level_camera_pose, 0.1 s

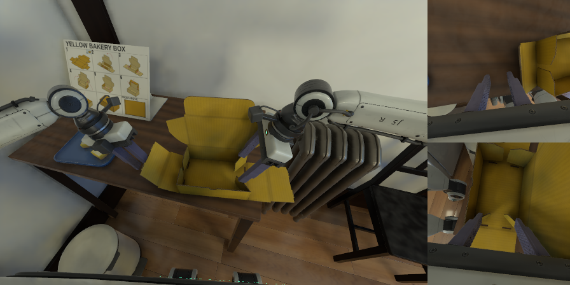R 91 408 266, -36 93 5, 10 -2 99, 78. L -236 443 294, 31 95 0, 95 -30 -9, 40. Base. Head 3 49. Camera 1267, 0 75 66, 100 0 0
R523602316464593505510498599078 L441611324531595500595470491040 B500500500 E500500

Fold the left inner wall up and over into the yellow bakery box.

R523606316466594503510500599079 E501500
